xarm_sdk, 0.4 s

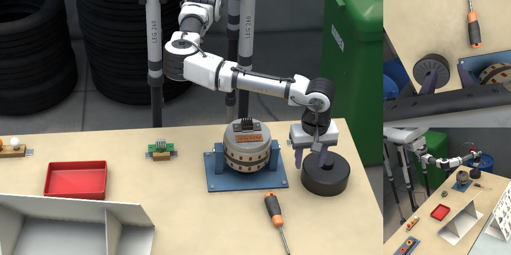R 767 226 113, 0 1 -100, 4 -100 -1, 48. Base. Camera 1876 -158 1261, -74 5 -67, 8 100 0
arm.set_servo_cartesian([767.5, 225.6, 112.6, -179.3, 0.0, 2.2])
arm.set_gripper_position(368)
base.move(0.0, 0.0, 0.0)

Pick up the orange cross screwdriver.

arm.set_servo_cartesian([811.8, 147.1, 87.4, -179.2, 0.0, 4.7])
base.move(-0.1, 0.1, 0.0)
